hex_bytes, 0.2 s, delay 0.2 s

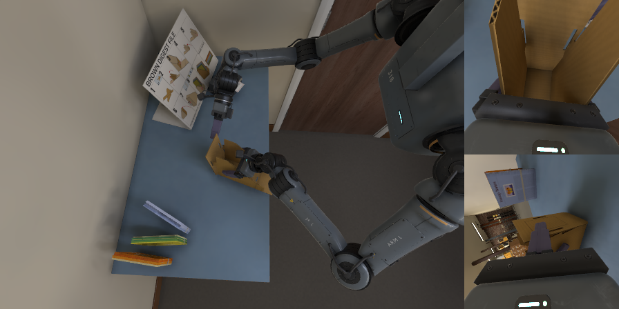R -46 844 418, -23 50 -83, 10 86 49, 0. L 20 912 337, -65 71 28, 40 0 92, 88. Base. Camera 1828, 2 93 38, 100 -2 0

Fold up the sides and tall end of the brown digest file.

7DC7FF7FF8037BF7DAFFF7F27E380580080080011C800800800
